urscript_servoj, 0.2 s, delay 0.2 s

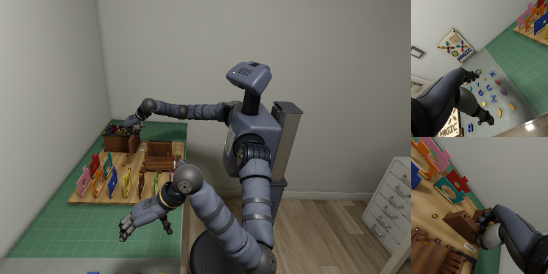R joints 73 31 -59 100 35 -108 41, 597 -192 203, -3 -35 -93, 100 -2 -3, 12, tips 16 32 124, 23 60 125, 6 59 125, -10 43 56, -22 42 51. L joints 6 62 35 121 70 -103 14, 407 455 246, 0 0 -100, -100 0 0, 96, tips 15 12 123, 21 -106 124, 4 -106 125, -13 -107 122, -28 -104 102. Torso joints 649. Base. Camera 306 902 784, -7 -88 -46, -100 4 7
servoj([1.2669, 0.5390, -1.0232, 1.7536, 0.6170, -1.8869, 0.7121]) # right
rq_move(222) # right
set_thumb([0.016, 0.032, 0.124]) # right
set_index([0.023, 0.060, 0.125]) # right
set_middle([0.006, 0.059, 0.125]) # right
set_ring([-0.010, 0.043, 0.056]) # right
set_little([-0.022, 0.042, 0.051]) # right
servoj([0.1134, 1.0886, 0.6166, 2.1146, 1.2269, -1.8033, 0.2371]) # left
rq_move(0) # left
set_thumb([0.015, 0.012, 0.123]) # left
set_index([0.021, -0.106, 0.124]) # left
set_middle([0.004, -0.106, 0.125]) # left
set_ring([-0.013, -0.107, 0.122]) # left
set_little([-0.028, -0.104, 0.102]) # left
set_torso([0.649])
set_base([0.000, 0.000, 0.0000])

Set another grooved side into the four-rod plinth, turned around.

servoj([1.6556, 0.4753, -1.4954, 1.6733, 1.0237, -2.0159, 1.3789]) # right
rq_move(255) # right
set_thumb([0.016, 0.056, 0.115]) # right
set_index([0.022, 0.049, 0.121]) # right
set_middle([0.005, 0.044, 0.118]) # right
set_ring([-0.011, 0.042, 0.056]) # right
servoj([0.1117, 1.0874, 0.6185, 2.1144, 1.2269, -1.8029, 0.2361]) # left
set_base([0.000, 0.000, -0.0001])
